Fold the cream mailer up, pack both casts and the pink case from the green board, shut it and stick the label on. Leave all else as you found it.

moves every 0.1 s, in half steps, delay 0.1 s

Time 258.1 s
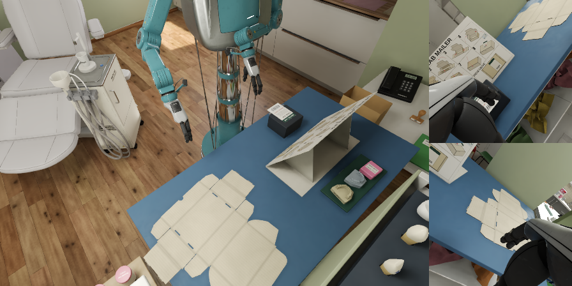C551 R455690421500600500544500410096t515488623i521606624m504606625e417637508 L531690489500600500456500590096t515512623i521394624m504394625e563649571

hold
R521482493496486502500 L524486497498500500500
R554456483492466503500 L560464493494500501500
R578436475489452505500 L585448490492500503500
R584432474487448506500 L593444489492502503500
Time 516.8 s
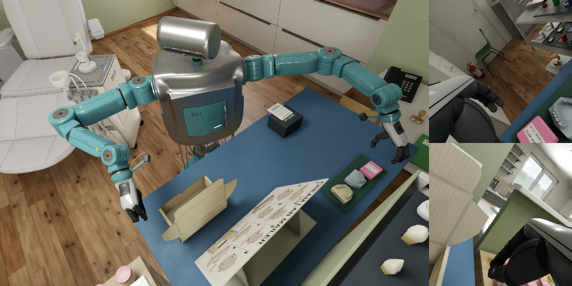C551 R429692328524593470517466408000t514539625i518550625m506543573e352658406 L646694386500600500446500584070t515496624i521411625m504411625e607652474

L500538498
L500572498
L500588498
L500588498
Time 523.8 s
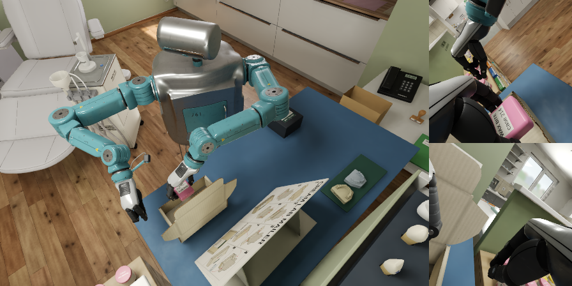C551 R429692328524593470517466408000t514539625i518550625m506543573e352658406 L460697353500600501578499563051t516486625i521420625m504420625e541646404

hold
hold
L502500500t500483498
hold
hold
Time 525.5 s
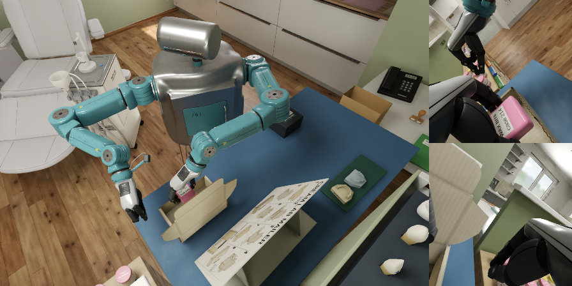C551 R429692328524593470517466408000t514539624i518550625m506543573e352658406 L460698352500600500578500563051t515486625i521420625m504420625e542647404

L525570477e508538497
L513574488e502536498
L504572496e498536498
L500568500e498538498
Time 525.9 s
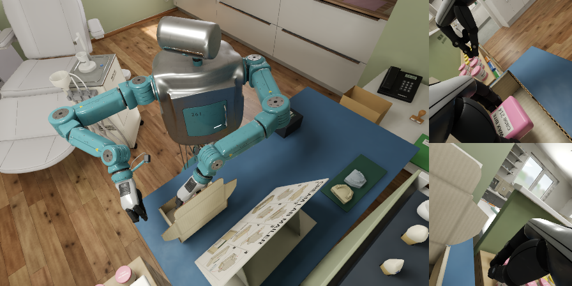C551 R429692328524593470517466408000t514539625i518550625m506543573e352657406 L464713349500600500578500563051t515486625i521420625m504420625e542655403

L500552500e496526498
L500534500
L500516500
hold
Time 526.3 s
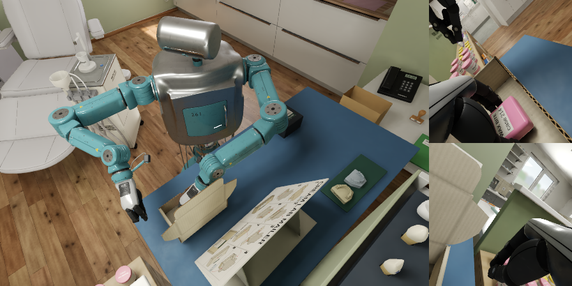C551 R429692328524593470517466408000t514539624i518550625m506543573e352658406 L464723349500600500578500563051t515486625i521420625m504420625e542659403

hold
Lt500484497
Lt500492499i500505500m500503500
Lt500501500i500499500m500499500
hold
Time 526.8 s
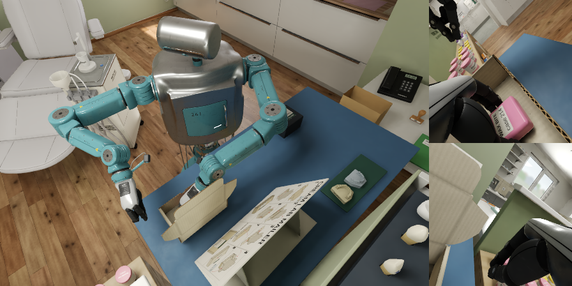C551 R429692328524593470517466408000t514539625i518550625m506543573e352658406 L464723348500600500578500563052t515486624i521420626m504419625e542659403

Lt500501500i500498500m500498500
Lt500502500i500498500m500498500
Lt500503500i500497500m500497500
Lt500505500i500496500m500496500
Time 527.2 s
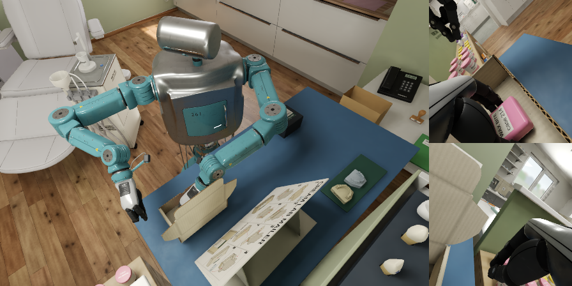C551 R429692328524593470517466408000t514539624i518550625m506543573e352658406 L464723348500600500578500563056t515489625i521417626m504417625e542659403

Li500497500m500498500
Lt500502500m500499500
hold
hold
L500462500t500501500i500498500m500498500
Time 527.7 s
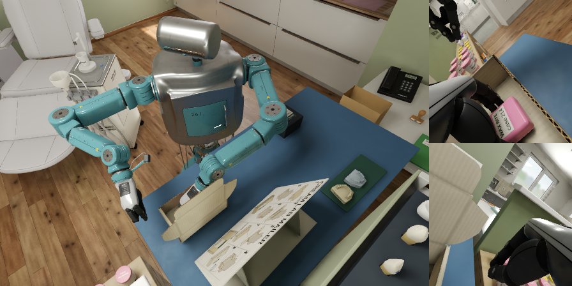C551 R429692328524593470517466408000t514539625i518550625m506543573e352658406 L464723348500600500578500563063t515492625i521414626m504414625e542659403

L500426500t500507500i500493500m500492500
L496408504t500510500i500490500m500489500
L491410513e503444506
L485410530500496500500m500496500
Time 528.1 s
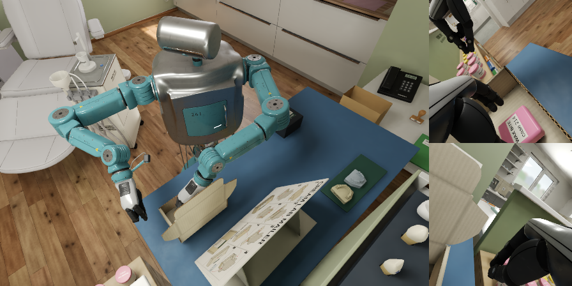C551 R429692328524593470517466408000t514539624i518550625m506543573e352658406 L464708349500600500578500563079t515500625i521406626m504406626e543650403

L485412544500492500500
L498414555500484500500
L517418556500476500500
L537432556502468500500e538426534
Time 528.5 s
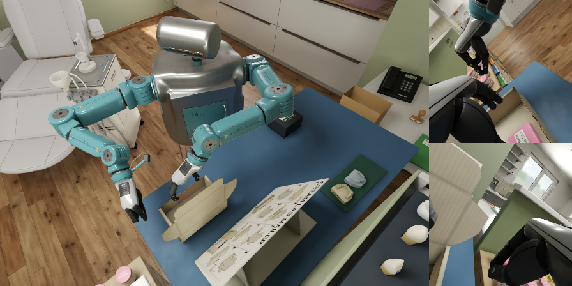C551 R429692328524593470517466408000t514539624i518550625m506543573e352657406 L463690358500600499572500569084t515503625i521404626m504404626e547636407

L555452554502460500500
L572478550502454500500
L586496546502448500500
L594506545502446500500e554464544
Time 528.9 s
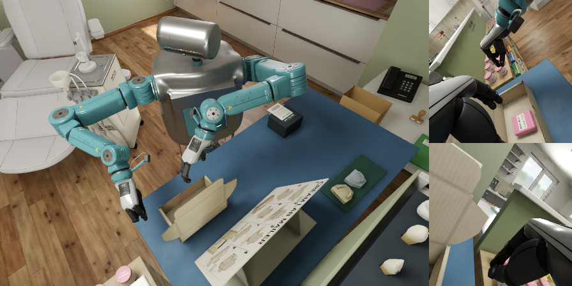C551 R429692328524592470517466408000t514539625i518550625m506543573e352658406 L475681370500600500549500587084t515503625i521404626m504404626e558624416

L596508545500444500500
L596510545500444498500
L598510543502444498500
L599510539502444500500e541484541
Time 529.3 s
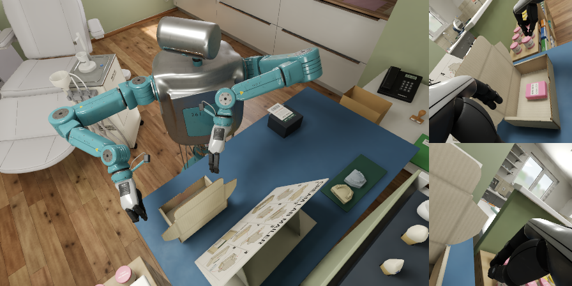C551 R429692328524593470517466408000t514539624i518550625m506543573e352658406 L495683379500600499510501599084t515503625i521404626m504404626e569619425

L601510534502444500500e537486542
L602508528502444498500
L603508520502444498500
L604508512504444498500
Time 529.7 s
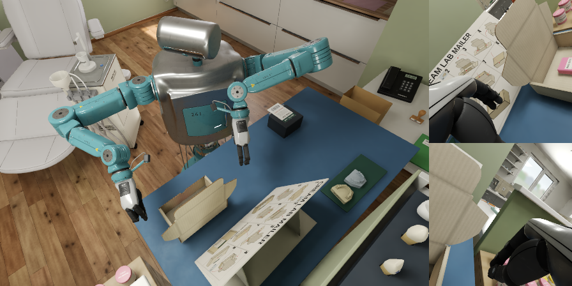C551 R429692328524592470517466408000t514539624i518550625m506543573e352658406 L516684386499600499470501595084t515503625i521404626m504404626e578618434

L605508506502444500500
L608508497502444500500e534510534
L610508491502444498500
L609506489502446498500
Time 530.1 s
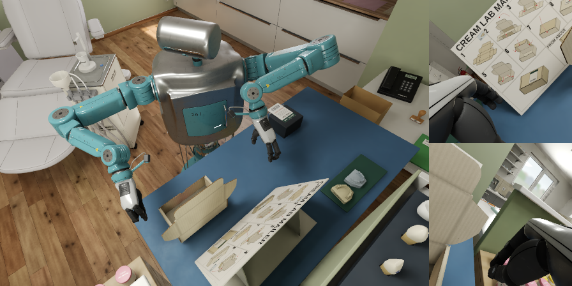C551 R429692328524593470517466408000t514539624i518550625m506543573e352658406 L538686387499600500435500576084t515503625i521404626m504404626e586620441

Rt500504499 L609506487502446498500
L611506487502444498500
L611506487500444498500e518516516
L611506485500446500500e516514514
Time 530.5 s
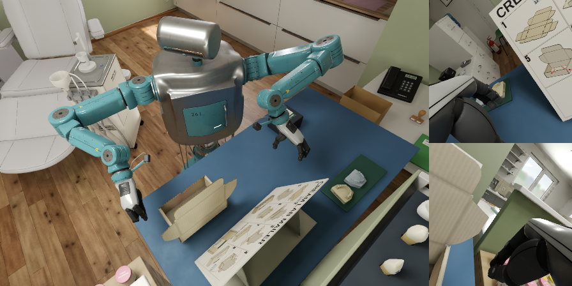C551 R429692328524593470517466408000t514539624i518550625m506543573e352658406 L561687384500600500411500545084t515503625i521404626m504404626e591625446

Rt500503499 L611506485500446500500e513514511
L611506487500446498500e508516501
L609506487502446498500e505516495
L609506485502446498500e501514488
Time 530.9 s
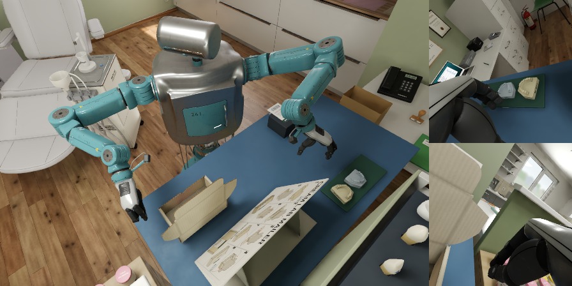C551 R429692328524593470517466408000t514539624i518550625m506543573e352658406 L584688382499600500400499507084t515503625i521404626m504404626e594628447

L611506485500446498500e495514478
L611506485500444498500
L609506485500444498500
L607508485500448498500
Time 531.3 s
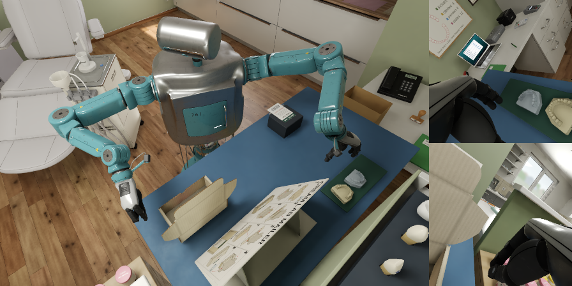C551 R429692328524593470517466408000t514539624i518550625m506543573e352658406 L607689379499600500406499467084t515503625i521404626m504404626e592632441

L601516486500452498500
L571544490500466498500
L537568494500482498500e490540467
L514554498500494498500e496522486
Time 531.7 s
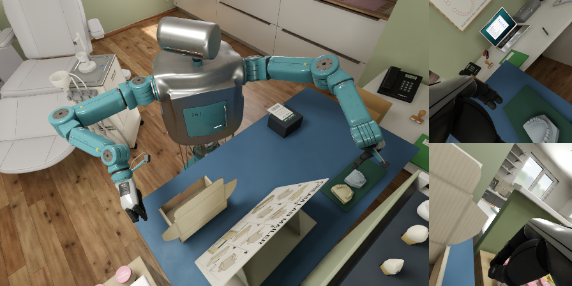C551 R429692328524593470517466408000t514539624i518550625m506543573e352658406 L625695377499600500420500440084t515503625i521404626m504404626e589640432

hold
L500502498
hold
hold
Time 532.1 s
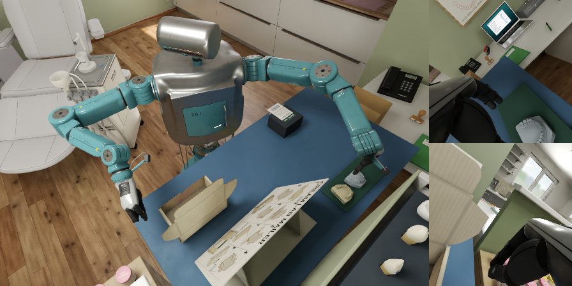C551 R429692328524593470517466408000t514539624i518550625m506543573e352657406 L626699377500600500421500439084t515503625i521404626m504404626e589641431

hold
hold
hold
L496536504t500498500i500502500m500502500e511522505
L495568509t500497501m500501500e517540506
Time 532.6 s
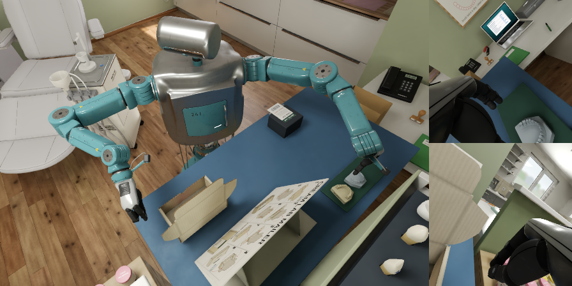C551 R429692328524593470517466408000t514539624i518550625m506543573e352658406 L626702377500600500420500439083t515502625i521404626m504404626e589642432

L497580510500498500500t500499500i500501500m500502500e513540505
L497568506t500497500i500501500
L496556504t500491501i500505501m500503500
L500542502t500502500i500499500m500500499
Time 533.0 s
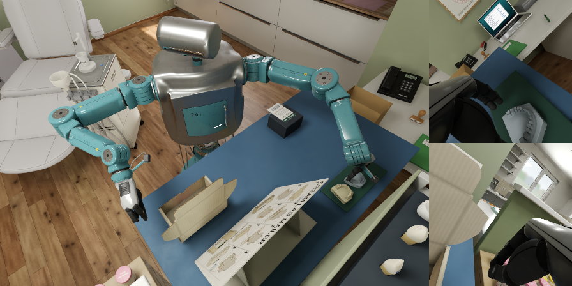C551 R429692328524593470517466408000t514539624i518550625m506543573e352657406 L625717378500600500421500439077t515498625i521407626m504406626e591650432

L502530500t500497500i500503500m500502500
L500522500t500494500i500505500m500503500
L498512500t501489500i500507500m500504500
L500504500t500504499i500497499m500498500
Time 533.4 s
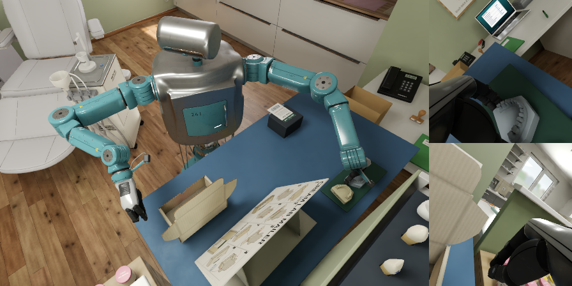C551 R429692328524593470517466408000t514539624i518550625m506543573e352657406 L625722378500600500421500439069t515494625i521411626m504409625e591652431

Lt500508499i500495499m500497500
Lt500509499i500494499m500497500
Lt500504500i500498500
Lt500494500i500507500m500505500
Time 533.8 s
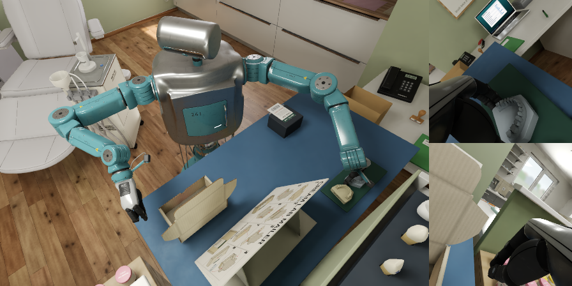C551 R429692328524593470517466408000t514539624i518550625m506543573e352657406 L625722378500600500421500439081t515502624i521405625m504406625e591652431

Lt500488500i500512500m500511500
Lt500489500i500506500m500511500
Lt500500499i500500501m500505500
Lt500495500i500504500m500500499
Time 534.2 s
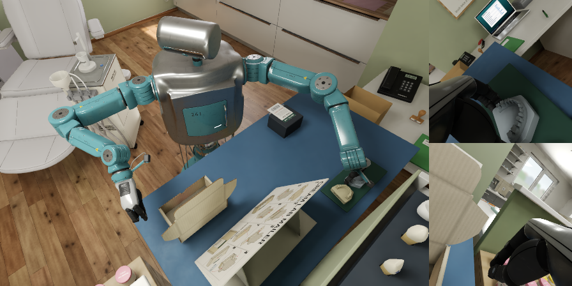C551 R429692328524593470517466408000t514539624i518550625m506543573e352657406 L625722378500600500421500439069t515496624i521412625m504413625e591652431

Lt500488500i500509500m500502499
Lt500482500i500512499m500504499
Lm500505500
Lt501482500i499512500m500507500
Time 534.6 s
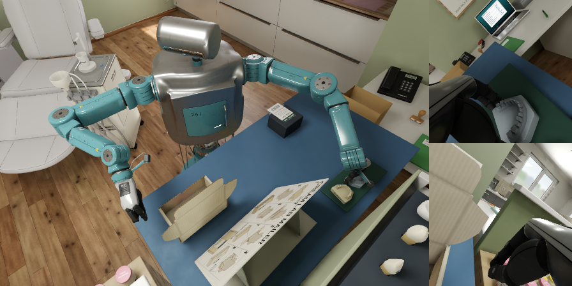C551 R429692328524593470517466408000t514539624i518550625m506543573e352657406 L625722378500600500421500439067t515495624i522414625m504412625e591652431

hold
hold
L500474500
L500446500
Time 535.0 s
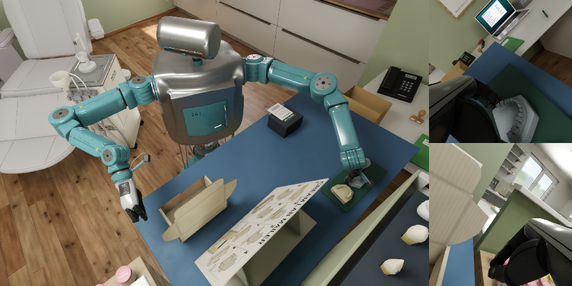C551 R429692328524593471517466408000t514539624i518550625m506543573e352658406 L625720378500600500421500439066t515495625i521414626m504413625e591651431

L496420500500502500500
L488412501500504500500
L462424504500512500500
L436448508500518500500
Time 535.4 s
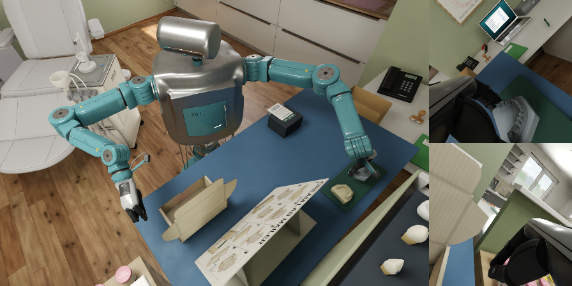C551 R429692328524593470517466408000t514539624i518550625m506543573e352657406 L622703379500600500418500442066t515495625i521414626m504413625e592643436

L413468510500526500500
L398478510500530500500e507474523
L393484511502532500500e500472516
L393486511502534502500e495476505
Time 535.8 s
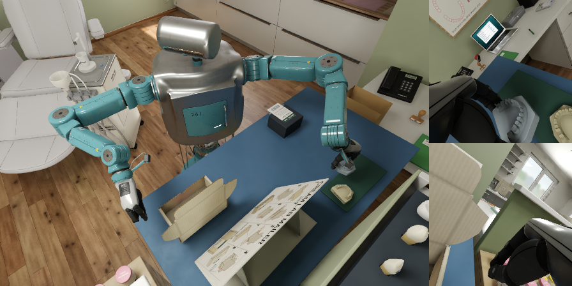C551 R429692328524593470517466408000t514539624i518550625m506543573e352658406 L602698381501600499408501460066t515495625i521414626m504413625e594638441

L393486511502534502500e494482501
L391484511500532502500e489478495
L391486513500532502500
L391486511502534502500
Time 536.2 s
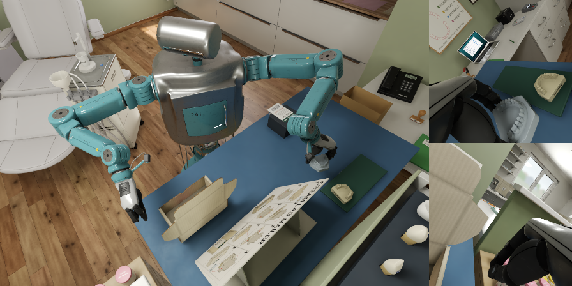C551 R429692328524593470517466408000t514539624i518550625m506543573e352657406 L579695383501600499401501483066t515495625i521414626m504413625e592633439

L391486511502534502500e465462476
L391486511500532502500e457454473
L391484511500532502500e454464469
L393484511500534502500e448462470
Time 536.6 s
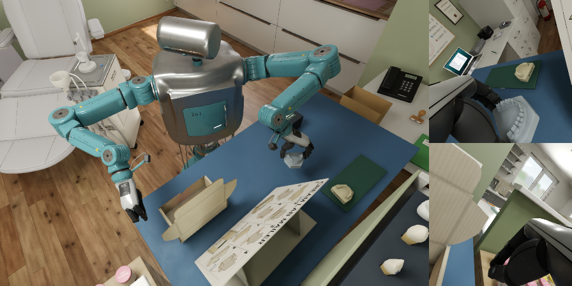C551 R429692328524593470517466408000t514539624i518550625m506543573e352657406 L556692385501600500400501508066t515495625i521414626m504413625e583626434

L395486511502534502500e440454473
L393484511502532502500e436460471
L392484507500532502500e436474467
L394484503500532500500e436480467
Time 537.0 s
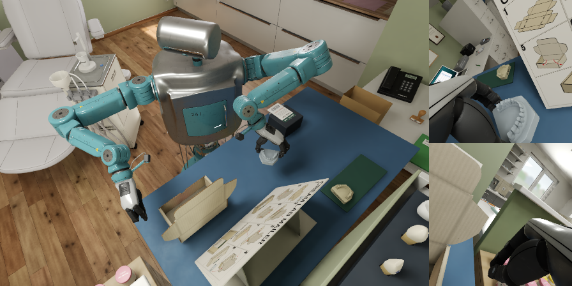C551 R429692328524593471517466407000t514539624i518550625m506543573e352658406 L534688387500600500405500531066t515495625i521414626m504413625e570618427

L397486496500530500500e432484468
L396486490500530502500
L397484480500528502500
L400486476500528502500
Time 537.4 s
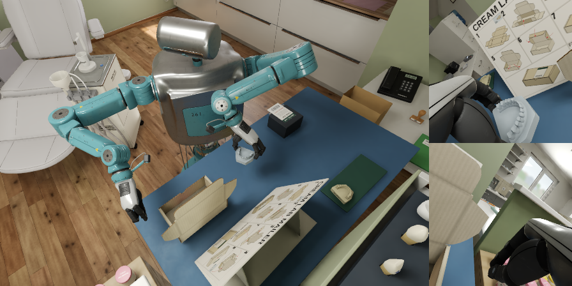C551 R429692328524593470517466407000t514539624i518550625m506543573e352658406 L512685385501600500414500551066t515495625i521414626m504413625e555615420

L402486469500528502500
L401486463500526502500
L400486457500526500500
L402488455498526500500e434538468
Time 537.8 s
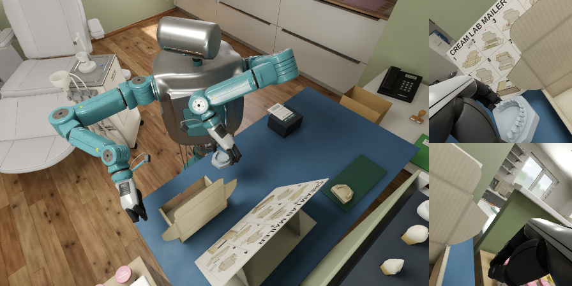C551 R429692328524593470517466408000t514539624i518550625m506543573e352658406 L491683378501600501426500567066t515495625i521414626m504413625e540617415

L412496456498522502500e444550466
L429508458498518502500e449546474
L451528461498514500500e465552476
L474548465498510500500e485558476
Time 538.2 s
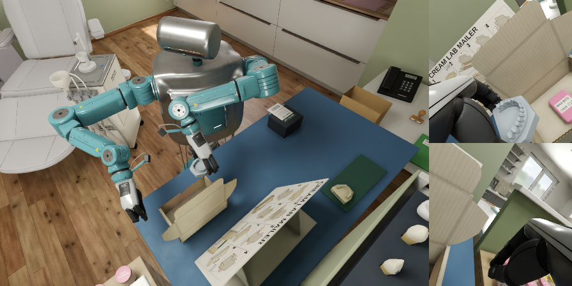C551 R429692328524593470517466408000t514539624i518550625m506543573e352658406 L475684369501600501436500576066t515495625i521414626m504413625e529627409

L496570466e499568472
L506574469e507572477
L506550483e508552485
L503518494
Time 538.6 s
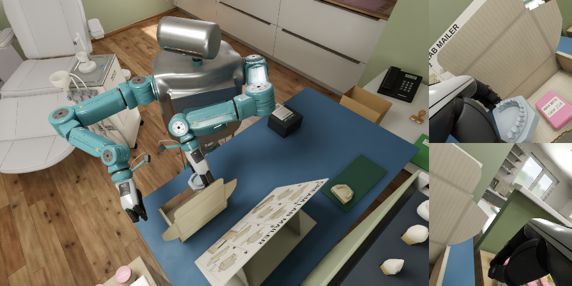C551 R429692328524593470517466408000t514539624i518550625m506543573e352657406 L475697363500600501437500578066t515495625i521414626m504413625e529641404

hold
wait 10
Lt500482499m501506499
hold
hold
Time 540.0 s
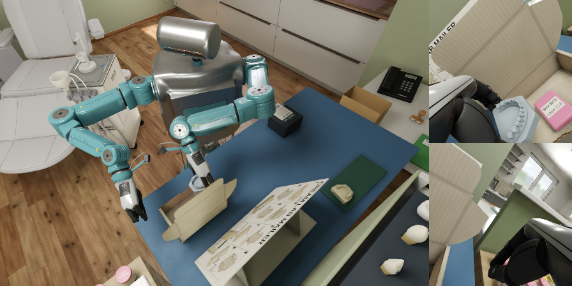C551 R429692328524593470517466408000t514539624i518550625m506543573e352658406 L475698363500600500437500578066t515495625i521414626m504413625e529641404

hold
hold
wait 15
L514528484t502483499m500506500e511532493
L527556473e523556489
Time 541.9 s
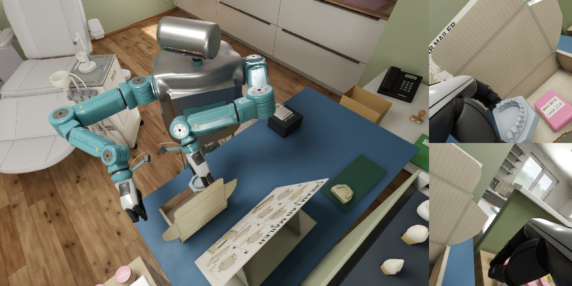C551 R429692328524592470517466408000t514539624i518550625m506543573e352658406 L476699362500600500437500578066t515495625i521414626m504413625e530643404

L525574477e521572489
L515576492e513578492
L506572501e510576497
L504564504
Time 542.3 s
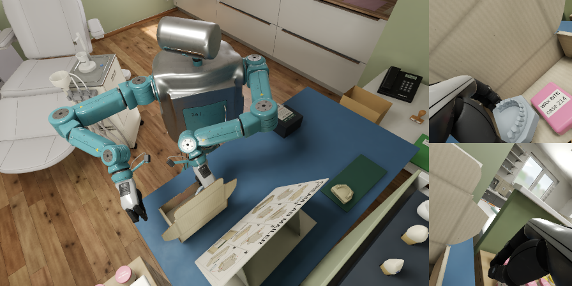C551 R429692328524593471517466408000t514539624i518550625m506543573e352658406 L480715360500600500437500578066t515495624i521414626m504413626e533659402

L504548502
L502530502e502526502
L500514502
hold
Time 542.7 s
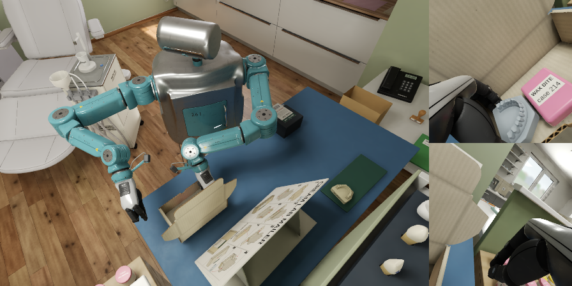C551 R429692328524593470517466408000t514539624i518550625m506543573e352658406 L481722360500600500437500578066t515495624i521414626m504413626e533665402

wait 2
L500500500t500487500i500509500m500504500
Lt500496500i500503500m500501500
Lt500501500i500499500m500499500
Lt500501500i500499500m500499500
Lt500501500i500498500m500498500
Lt500502500i500498500m500497500
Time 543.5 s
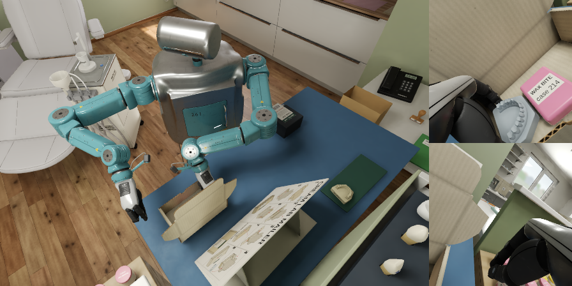C551 R429692328524593470517466408000t514539624i518550625m506543573e352658406 L481723360500600500437500578070t515497624i521412626m504411626e533665402

Lt500503500i500497500m500497500
hold
Lt500501500i500498500m500498500
Lt500499500i500498500
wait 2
L498464498t500501500i500498500m500498500
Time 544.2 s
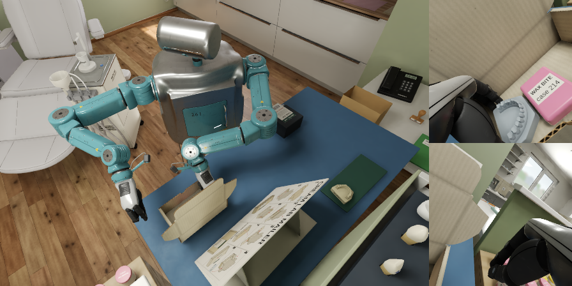C551 R429692328524593470517466408000t514539624i518550625m506543573e352658406 L481723360500600500437500578076t515499624i521408626m504408626e533665402

L496428496t500503500i500496499m500497499
L492410501500502500500
L489412507500504500500m500498500e496440500
L487424526500512500500e504432504
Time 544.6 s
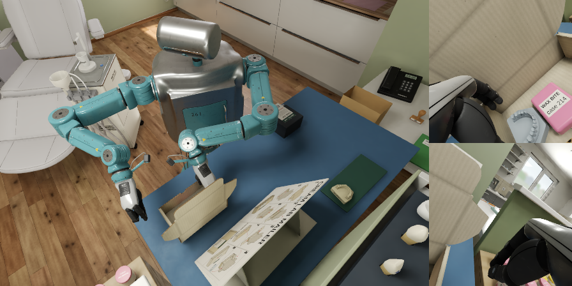C551 R429692328524593470517466408000t514539624i518550625m506543573e352658406 L479706360500600500438500579082t515502624i521405625m504405625e533656402

L493442545500520500500e521432508
L523470562500526500500e554432514
L557496570502526500500e585442520
L580506567502522500500e602468524
